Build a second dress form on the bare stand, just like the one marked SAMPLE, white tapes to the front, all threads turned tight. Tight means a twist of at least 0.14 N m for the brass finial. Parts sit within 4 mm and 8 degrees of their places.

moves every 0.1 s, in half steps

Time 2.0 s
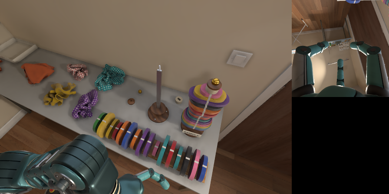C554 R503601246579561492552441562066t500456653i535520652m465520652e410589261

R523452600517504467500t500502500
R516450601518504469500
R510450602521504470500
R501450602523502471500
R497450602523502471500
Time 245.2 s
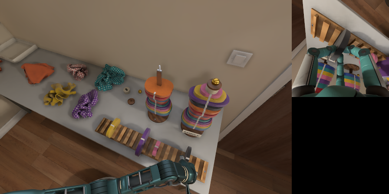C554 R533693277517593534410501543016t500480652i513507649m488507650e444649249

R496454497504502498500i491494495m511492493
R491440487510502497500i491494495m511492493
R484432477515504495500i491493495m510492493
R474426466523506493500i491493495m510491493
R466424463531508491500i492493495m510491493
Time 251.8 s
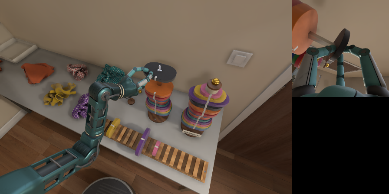C554 R494614363575500566499400501019t500477652i514508650m487508651e426642285

Rt500500499i502501499m498501499
Rt500499499i503502499m497501499
Rt500492500i511506501m488507501
Rt500489501i515509503m484509502
Rt500489501m488507502
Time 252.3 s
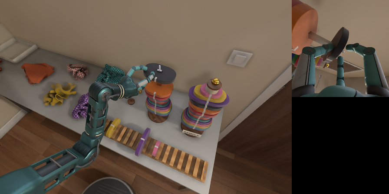C554 R494614363575500566499400501038t500470652i522513651m477513651e426642285

Rt500496501i506503502
R500502500m499501500
R500508500t500502500
R500520500
R500536500
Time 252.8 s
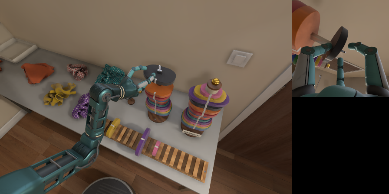C554 R494616363575500566499400501050t500466653i528516653m472516652e426643284

R496548497
R491550491
R484544486
R476526478
R473512477
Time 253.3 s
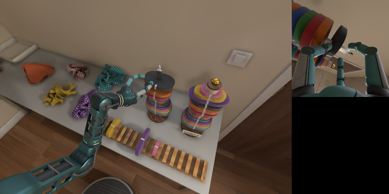C554 R491627361575500566499400501049t500466652i528516653m472516652e421649277

R478504482
R486500489
Rt500501500
hold
Rt500501500
hold
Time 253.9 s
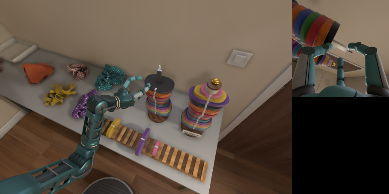C554 R488627358575500566499400501049t500467652i528516653m472516652e419651275

R501502497497498499500i499499500
R500506496496496495500t500506498i491495497m507496498
R500514491492494493500t500502500i498499500m501499500
R502522486485490487500t500504499i495497498m505497499
R502530481479488484500t500511497i487493495m513493495
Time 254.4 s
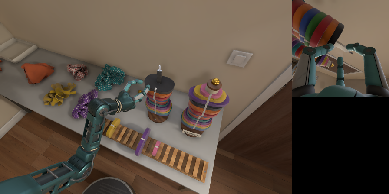C554 R488629356572500569494400507041t500471652i524514652m475514651e419652273

R499536476475484481500t500501500i498499500m502499500
R498538474474484479500t500497501i505503502m496502502
R498540472472482478500
R497544470472482478500t500497501m495503502
R494544470472482480500
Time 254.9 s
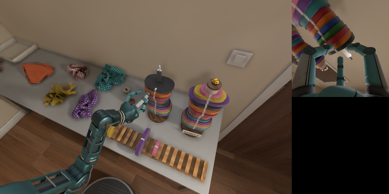C554 R487641349560507579471409530041t500471652i525515652m475514652e416656264

R493544468471484481500
R492544466471484481500
R492546466471484483500
R491546464470482484500
R490546462470482484500
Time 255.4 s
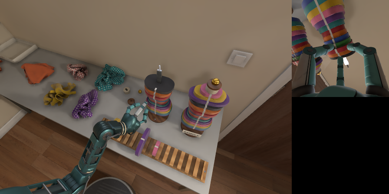C554 R484653341549520585452425546042t500471652i526515652m475515652e412660255

R489546459470484484500
R488548457470484484500
R486548458471482485500
R487546455469482486500
R486546453469484486500
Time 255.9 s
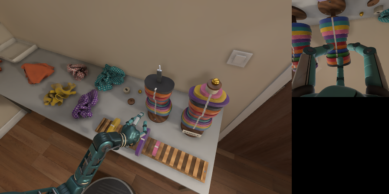C554 R481665329540537584436446555042t500471652i526515652m475515652e407662246

R485546452469484486500
R485548452467482487500
R484544450467482487500
R483544448467482487500
R482544444468482489500
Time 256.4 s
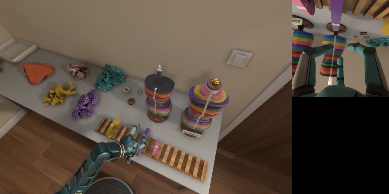C554 R476678316533556576422471555042t500471652i526515652m474515652e401663239

R483542444468484489500
R482540442468484489500
R482540442466482490500
R483538444467484492500
R483532448471484494500
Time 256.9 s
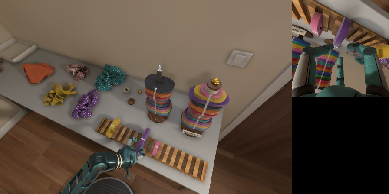C554 R472688301528574561413493548042t500471652i526515652m474515652e393663232

R486524458478488495500
R490516471485492496500
R495508485492496497500
R498504492
R499502498497500499500
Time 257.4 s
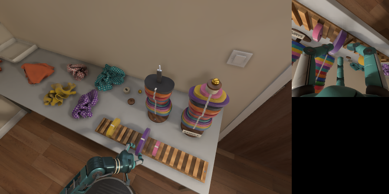C554 R470692295526579556410499543042t500471652i526515652m474515652e390662230

hold
R501500502500500500500
R500500500
hold
hold
R501504502
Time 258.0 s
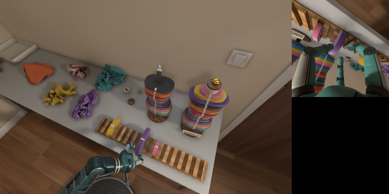C554 R470692295526579555410500543042t500471652i526515652m474515652e390662230

R503510505
R504518509502500499500
R505526511
R505530511
R505528511
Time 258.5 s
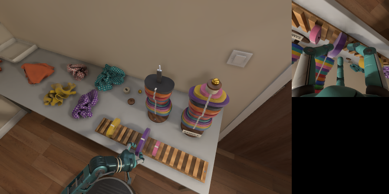C554 R471697297527579556410500543042t500471652i526515652m474515652e391662230

R504520509
R503514505
R502506504
hold
hold
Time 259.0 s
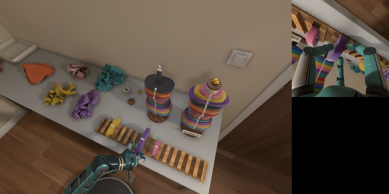C554 R472700299527579556410500543042t500471652i526515652m474515652e391662231

hold
Rt500504500i496498500m504497500
hold
Rt500504500m504497500
Rt500504500i496498500m505497500
Rt500504500i496498500
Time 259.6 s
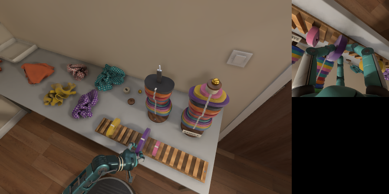C554 R472700299527579556410500543032t500475652i522512652m479512653e391662231

Rt500504500m505497500
Rt500499500i496498500m505497500
Ri496498500m500500499
Ri496497500
Ri496497500
Ri495497500
Rt500503499i496498498m503498499
